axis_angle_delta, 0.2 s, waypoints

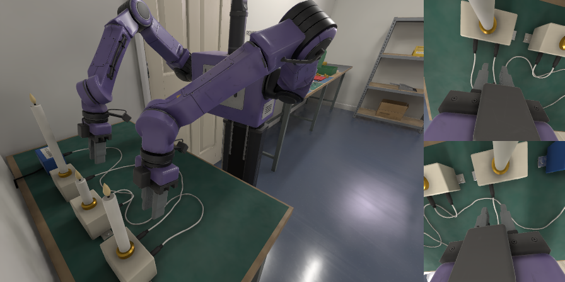R 574 -176 91, 22 -1 -98, -6 -100 0, 28. L 594 128 90, 22 -1 -98, -6 -100 0, 28. Base. Camera 773 421 456, -70 -51 -49, -60 80 3

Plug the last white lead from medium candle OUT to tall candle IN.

right position: -4.6 0.3 3.0; rotation: -0.18 0.98 -0.12 0.3
left position: -4.5 0.2 3.1; rotation: 0.18 0.98 -0.07 0.2
base: 0.0 0.0 0.0
